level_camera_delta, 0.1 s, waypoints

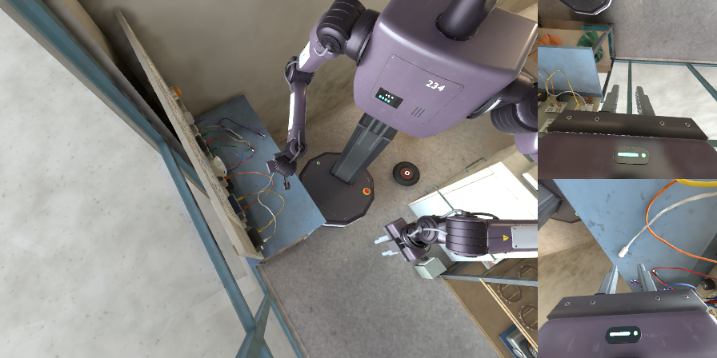R -5 1042 424, -14 89 44, -95 -1 -30, 35. L 326 842 51, -26 96 -13, 46 0 -89, 30. Base. Camera 1125, -4 95 32, 100 4 0

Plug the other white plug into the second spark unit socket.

R501538509503514500500 L500500500500499500500 B500500500
